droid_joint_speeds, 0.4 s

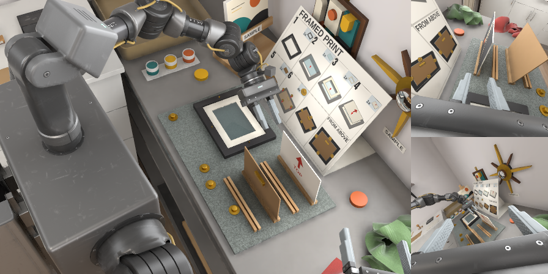R joints -23 75 23 119 -23 29 -92, 471 -364 339, 55 82 -14, 77 -57 -27, 110. L joints 76 28 -107 62 -24 47 -130, 616 114 96, -8 -85 -53, -100 7 3, 33. Torso joints 754. Base. Camera 4 -521 1165, 32 51 -80, 85 -52 0

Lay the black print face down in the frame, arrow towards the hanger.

[0.00, 0.00, 0.01, 0.00, 0.00, 0.00, 0.00, 0.00, -0.28, -0.18, 0.13, -0.37, 0.25, 0.31, -0.08, 0.70, 0.001, 0.000, 0.000, 0.000]
